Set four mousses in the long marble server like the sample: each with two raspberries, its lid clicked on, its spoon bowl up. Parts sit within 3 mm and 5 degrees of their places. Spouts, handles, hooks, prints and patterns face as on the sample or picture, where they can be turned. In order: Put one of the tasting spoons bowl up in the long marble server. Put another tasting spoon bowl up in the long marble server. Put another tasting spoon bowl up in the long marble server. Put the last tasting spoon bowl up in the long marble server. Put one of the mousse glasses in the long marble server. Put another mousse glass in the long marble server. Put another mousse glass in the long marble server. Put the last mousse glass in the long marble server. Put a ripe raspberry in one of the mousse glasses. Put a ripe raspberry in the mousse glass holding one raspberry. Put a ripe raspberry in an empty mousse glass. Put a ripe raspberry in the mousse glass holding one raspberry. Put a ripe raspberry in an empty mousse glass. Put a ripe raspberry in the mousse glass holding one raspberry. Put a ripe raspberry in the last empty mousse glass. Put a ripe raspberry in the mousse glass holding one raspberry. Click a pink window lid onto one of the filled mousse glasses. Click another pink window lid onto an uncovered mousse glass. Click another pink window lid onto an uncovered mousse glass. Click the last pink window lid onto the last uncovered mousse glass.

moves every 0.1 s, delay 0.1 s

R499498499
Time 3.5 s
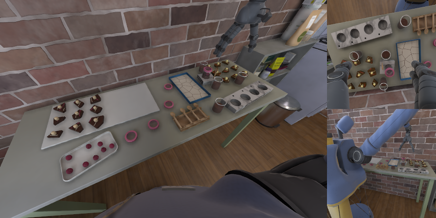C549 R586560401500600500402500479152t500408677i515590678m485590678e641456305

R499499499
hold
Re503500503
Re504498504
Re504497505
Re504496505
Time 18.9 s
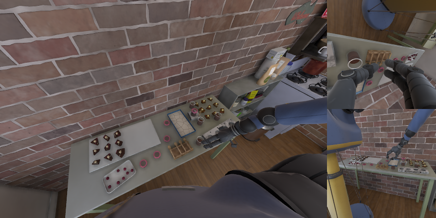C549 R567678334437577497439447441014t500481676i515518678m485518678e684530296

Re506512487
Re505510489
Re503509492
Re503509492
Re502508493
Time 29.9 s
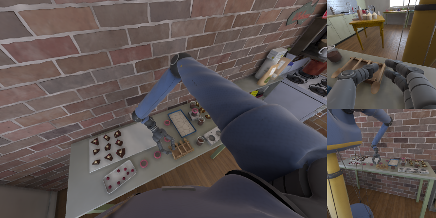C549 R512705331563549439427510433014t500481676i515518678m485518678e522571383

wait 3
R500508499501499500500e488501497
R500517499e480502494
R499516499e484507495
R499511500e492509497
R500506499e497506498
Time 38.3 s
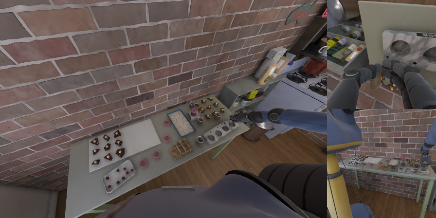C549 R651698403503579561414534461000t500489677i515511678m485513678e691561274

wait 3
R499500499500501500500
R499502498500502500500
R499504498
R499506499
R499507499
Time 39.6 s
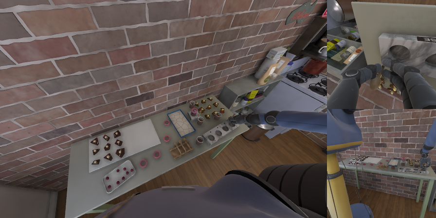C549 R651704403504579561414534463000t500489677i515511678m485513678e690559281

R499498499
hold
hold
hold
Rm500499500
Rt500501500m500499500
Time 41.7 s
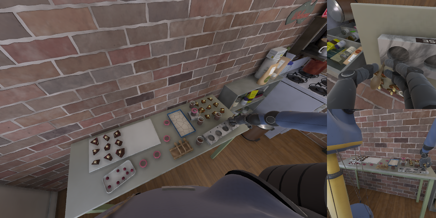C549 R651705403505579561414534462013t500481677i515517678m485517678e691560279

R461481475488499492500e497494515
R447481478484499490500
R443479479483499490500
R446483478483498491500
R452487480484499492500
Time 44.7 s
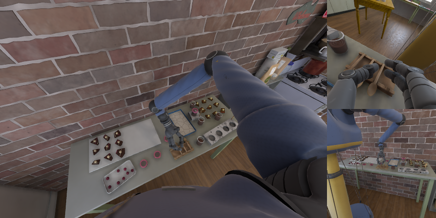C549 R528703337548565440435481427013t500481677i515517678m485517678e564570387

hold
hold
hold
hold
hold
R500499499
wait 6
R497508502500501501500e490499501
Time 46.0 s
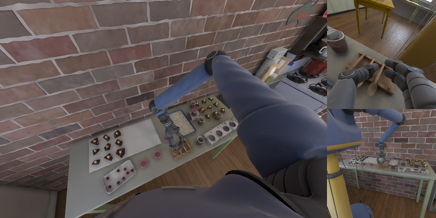C549 R528703337548565441435481427013t500481677i515517678m485517678e564570387

R495517506e481498501
R495517506501501500500e484503500
R497513502e493507499
R500506499e499505499
Re500501500
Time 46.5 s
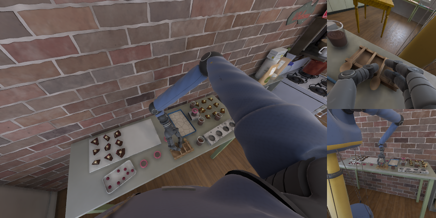C549 R527711339547565440434481428013t500481677i515517678m485517678e558572387

hold
R499499499
hold
hold
Rt500505500i500496500m500495500
hold
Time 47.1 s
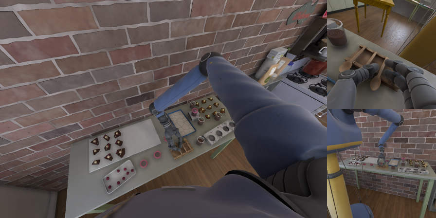C549 R527712339547565440434481428013t500481677i515517678m485517678e558572387

Rt500505500i500495500m500495500
Rt500505500i500495500m500494500
Rt500505500i500495500m500495500
Rt500505500i500495500m500495500
Rt500501499i500500499m500498499
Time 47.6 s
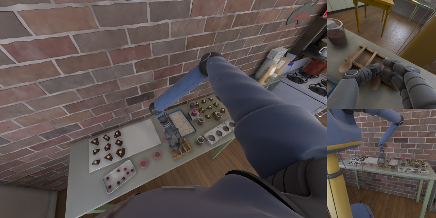C549 R527712339546565440434481428000t500488677i515511678m485511679e558572387

Ri500501500
hold
hold
hold
R500488499
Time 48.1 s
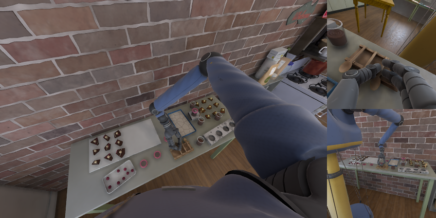C549 R527712339547565440434481428000t500488677i515510678m485511679e558572387

R504476501502500501500
R517468507508499504500
R531466512513499506500
R540466515516499507500e564450493
R544467518517498508500
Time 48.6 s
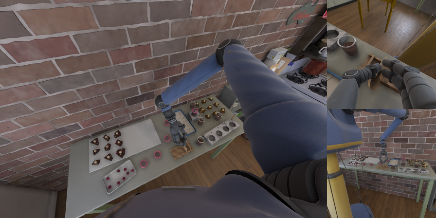C549 R535700343543574449436485425000t500488677i515510678m485511679e575558387

R544470519517498508500
R543475518517499508500
R543483517517499508500e573474468
R543491517516499507500e570484465
R541495517515499507500e568492461
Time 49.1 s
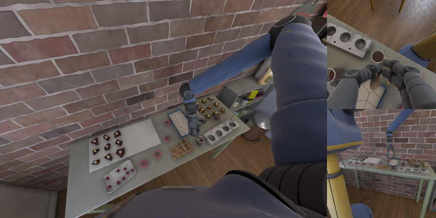C549 R560686356529594480439502421000t500488677i515510678m485511679e613536375

R538498516514499506500e560494461
R536498515513499506500e557493458
R533499513512499506500e557500454
R531499512512499506500e556507450
R530499511511499505500
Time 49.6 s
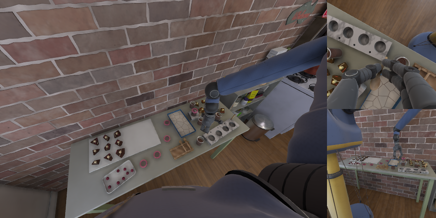C549 R580686366516599504439513422000t500488677i515510678m485511679e646533353

R529499511511499505500
R528499511510499505500
R528499511510499505500
R526499511510499506500
R526500510510499506500e538526431
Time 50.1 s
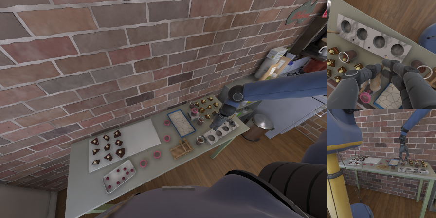C549 R594686373507598521438521424000t500488677i515510678m485511679e673541323

R527501511510499505500
R526503511510499506500
R526504511510500506500
R528504512511500506500e517529435
R535507515513499508500e514526432
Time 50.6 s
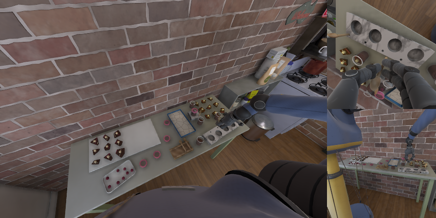C549 R609687381496593538436527428000t500488677i515510678m485511679e688555288

R542510517515498510500e510521434
R544511517516498509500e506513449
R538508516515499508500e503499474
R527510511511499506500e501493495
R514512506506499503500e500490510
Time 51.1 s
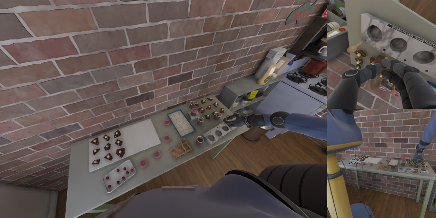C549 R631693392481578560433534434000t500488677i515510678m485511679e693563263

R505508503503500502500e499495512
R500502500e500497505
Re500499502
hold
hold
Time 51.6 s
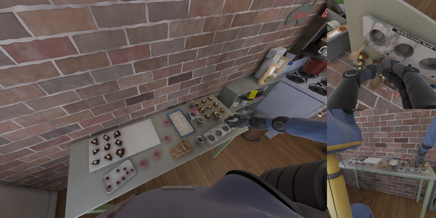C549 R634696393479575562432535435000t500488677i515510678m485511679e693561264

hold
hold
hold
hold
R498498499
hold
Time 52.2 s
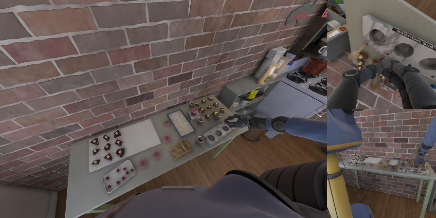C549 R633696393479575562432535435000t500488677i515510678m485511679e693561265

hold
hold
hold
hold
hold
hold
R500498499
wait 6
R499500498502502500500
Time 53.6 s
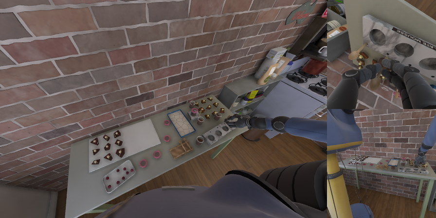C549 R633696393479575562432535435000t500488677i515510678m485511679e693560265

R500502497502504501500
R501505497502504501500e499497510
R500506498502503501500e499494515
R499507499
R499508498
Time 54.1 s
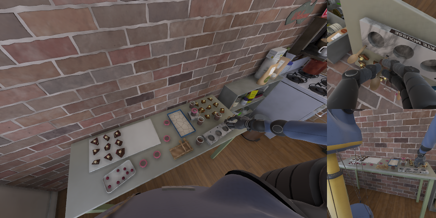C549 R634699393481573566428535440000t500488677i515510678m485511679e692559269

R499507499
R499506499
R500506499
R500506498
R499503498
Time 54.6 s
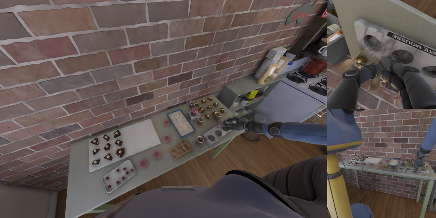C549 R634703393481573566428535440000t500488677i515510678m485511679e692559274

hold
hold
R499498499
hold
hold
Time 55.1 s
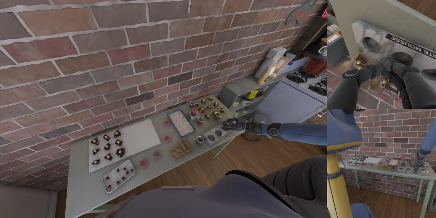C549 R634705392481573566428535440000t500488677i515510678m485511679e691559275

Re500499507
R499499500
R499499499
hold
hold
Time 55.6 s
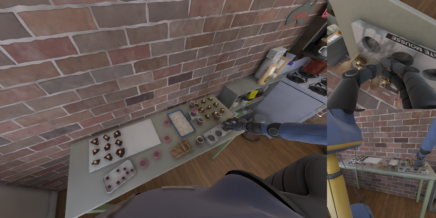C549 R634705393481573566428535440000t500488677i515510678m485511679e691559276

hold
Rm500499500
Rt500501500m500499500
Rt500498500i500502500m500502500
Rt500497500i500503500m500503500
Rt500495500i500505500m500504500
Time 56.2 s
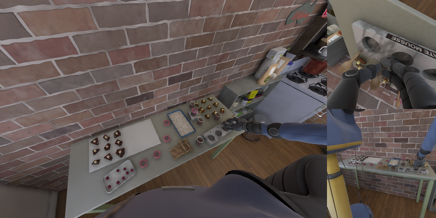C549 R634705393481573566428535440000t500488677i515510678m485511679e691559276

Rt500494500i500506500m500506500
Rt500496500
Rm500503499
hold
hold
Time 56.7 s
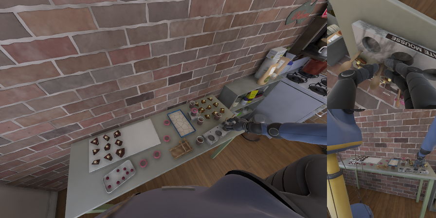C549 R634705393481573566428535440013t500482677i515517678m485518678e691559276

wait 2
R498498502497499497500
R497497504494497495500
R498497503495497497500
R499497500498499499500
hold
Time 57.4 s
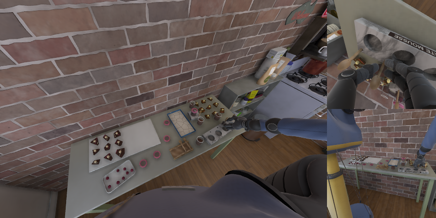C549 R633705394482577561431535436013t500482677i515517678m485518678e691558277

R499498499
Rt500504500i500496500m500496500
Rt500505500
Rt500505500i500495500m500496500
Rt500505500i500495500m500495500
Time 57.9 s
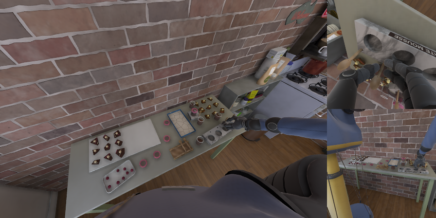C549 R633705394483578561431535436008t500484677i515515678m485515678e691558277

Rt500505500i500495500
Rt500505500i500495500m500495500
Rt500501500i500500499m500499500
Rt500500499i500501500
Ri500502500
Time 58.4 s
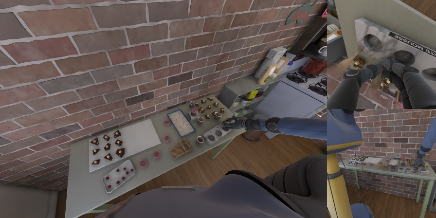C549 R633705394483578561432535436000t500489677i515509677m485512679e691558277

hold
Rm500499499
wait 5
R500493498502502500500
R500487497503503501500e502496495
R499485496503503502500e502495494
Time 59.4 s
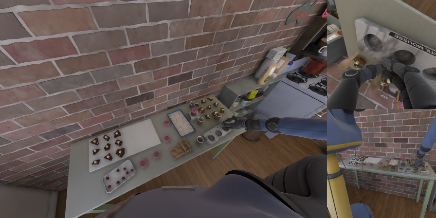C549 R633704394483577561431535436000t500489676i515510678m485512678e691558276

R499486497504503502500e502496494
R499487497504503502500e502497493
R500486498504503502500
R500491499
hold
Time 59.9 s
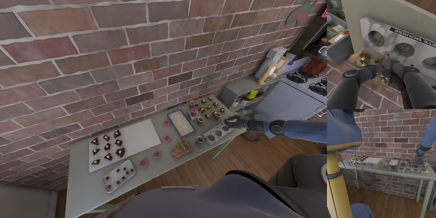C549 R633697393484573567426536443000t500489676i515510678m485512678e692555271

hold
R499498498
R499498498
hold
hold
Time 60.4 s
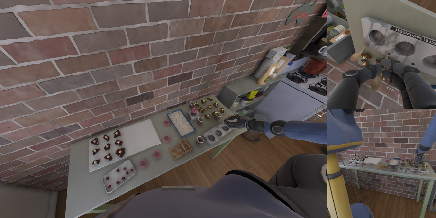C549 R634696393484572568426537444000t500489676i515510678m485512678e692555271

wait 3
R499500499500500501500
R499503499500501502500
R499505499500501503500
R499506500500501502500
R500507500
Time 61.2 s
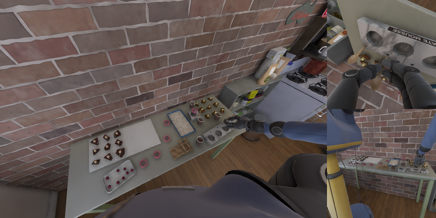C549 R633698393483571568424534445000t500489676i515510678m485512678e692556272

R500507499
R499507498
R499507498
R499507499
R500506499
